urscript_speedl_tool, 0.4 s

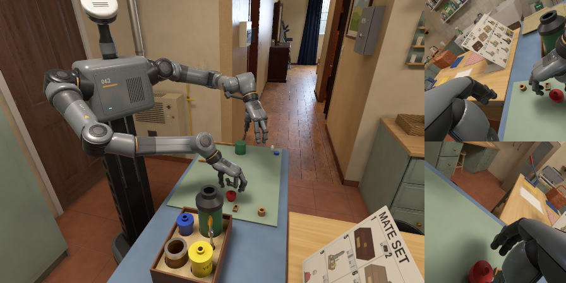R 55 583 735, 2 100 -1, 95 -2 -30, 56, tips 17 11 124, 27 83 125, 6 83 124, -13 40 67. L 157 420 863, 0 100 0, -38 0 92, 96, tips 16 13 122, 29 -104 124, 6 -107 125, -13 -40 66. Base. Camera 663, -2 46 89, 100 4 0

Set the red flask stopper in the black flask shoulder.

speedl(in_tool([0.001, -0.001, 0.080, 0.00, -0.02, 0.00]), a=5) # right
rq_move(147) # right
set_thumb([0.000, 0.021, 0.000]) # right
set_index([0.000, -0.022, 0.000]) # right
set_middle([0.000, -0.023, 0.000]) # right
set_ring([0.000, 0.000, 0.000]) # right
speedl(in_tool([0.000, 0.000, 0.000, 0.00, 0.00, 0.00]), a=5) # left
rq_move(0) # left
set_thumb([0.000, 0.000, 0.000]) # left
set_index([0.000, 0.000, 0.000]) # left
set_middle([0.000, 0.000, 0.000]) # left
set_ring([0.000, 0.000, 0.000]) # left
set_base([0.000, 0.000, 0.000])
